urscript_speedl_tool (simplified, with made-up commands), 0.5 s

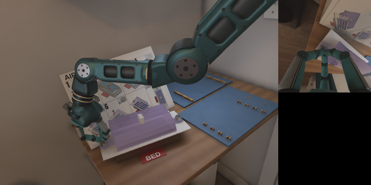R -180 434 492, 18 98 10, 87 -21 46, 2, tips 0 -11 150, 7 4 150, -8 4 150. Base. Camera 525, -6 49 87, 99 12 0

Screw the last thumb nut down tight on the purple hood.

speedl(in_tool([0.001, -0.007, 0.034, 0.00, 0.00, -0.02]), a=5)
rq_move(208)
set_thumb([0.000, 0.003, 0.001])
set_index([-0.001, -0.001, 0.001])
set_middle([0.001, -0.001, 0.001])
set_base([0.000, 0.000, 0.000])
